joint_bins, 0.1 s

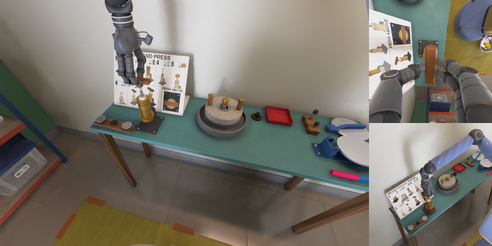R joints 131 -11 -106 86 -68 41 11, 637 331 271, 0 0 -100, -100 3 0, 22, tips 0 -23 175, 15 21 178, -15 22 178. Torso joints 524. Camera 151 21 571, 68 17 -71, 24 -97 0

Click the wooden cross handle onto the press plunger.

128 128 128 128 128 128 128 12 128 128 128 128 128 128 128 128 128 128
